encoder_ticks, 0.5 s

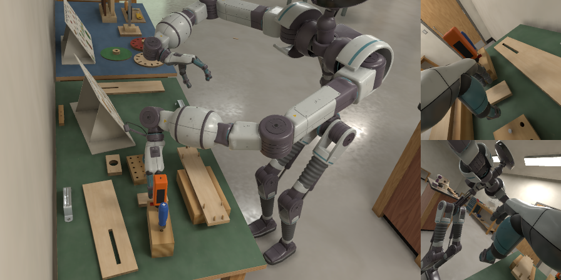R joints 98 74 -93 101 -22 95 74, 454 -329 1035, -39 51 -77, -44 63 64, 96, tips 21 0 153, 29 117 155, 6 117 154. L joints 94 11 -85 64 43 -106 125, 853 51 864, 1 2 -100, -26 -96 -2, 76, tips 21 -10 154, 30 -106 155, 5 -106 154. Torso joints 488. Base. Camera 1322 1001 1888, -48 -64 -60, -85 51 13
3164,2896,990,3192,1796,3129,2895,96,21,0,153,29,117,155,6,117,154,3114,2175,1079,2774,2535,840,3471,76,21,-10,154,30,-106,155,5,-106,154,488,0,0,2048

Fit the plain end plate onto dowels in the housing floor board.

3164,2896,990,3191,1796,3130,2895,97,21,-1,153,29,117,155,6,117,154,3112,2165,1066,2763,2521,833,3474,96,21,0,154,30,-116,155,5,-116,154,488,0,0,2048
